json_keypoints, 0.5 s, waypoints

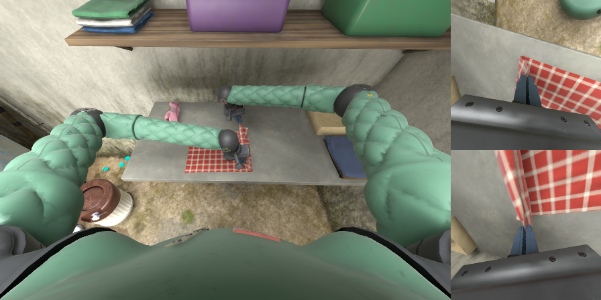R 787 -86 928, 7 -40 -92, 2 92 -40, 3. L 518 -88 920, 10 -39 -92, 3 92 -39, 3. Base. Head 0 55. Camera 138 1 1570, 57 0 -82, 0 -100 0
{"right": {"points": [778.5, -38.5, 1038.2, 786.3, -96.7, 933.0, 786.7, -75.6, 923.8]}, "left": {"points": [506.2, -41.3, 1029.4, 518.8, -77.5, 915.1, 518.1, -98.3, 923.9]}, "base": [0.0, 0.0, 0.000], "head": [0.000, 0.960]}

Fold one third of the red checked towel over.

{"right": {"points": [778.3, 23.4, 1000.2, 786.1, -50.2, 904.9, 786.7, -29.1, 891.9]}, "left": {"points": [506.1, 17.2, 994.6, 518.2, -36.8, 887.7, 517.5, -54.5, 898.5]}, "head": [0.003, 0.959]}
